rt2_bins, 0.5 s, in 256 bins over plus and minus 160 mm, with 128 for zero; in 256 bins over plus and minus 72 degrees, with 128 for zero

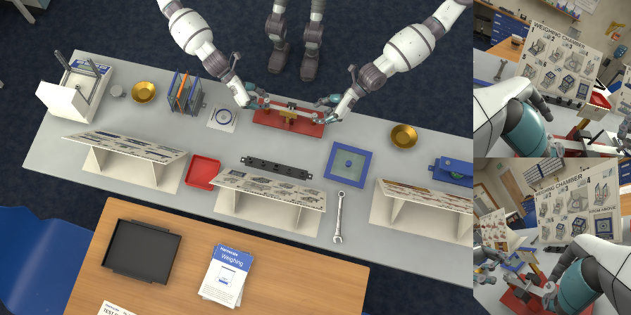R 748 21 126, -25 77 -59, 96 28 -4, 8, tips 22 37 153, 24 76 155, 9 55 78. L 742 237 124, 13 -81 -58, -98 -18 3, 26, tips 21 -26 153, 22 -90 154, 9 -54 93. Base. Camera 1622 269 1933, -32 -15 -94, -28 96 -6

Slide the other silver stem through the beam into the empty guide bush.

0 128 128 118 128 128 128 255 129 129 128 128 128 128 128 128 128 128 128 128 128 128 128 199 128 128 128 128 128 128 128 128 128 128 128 128
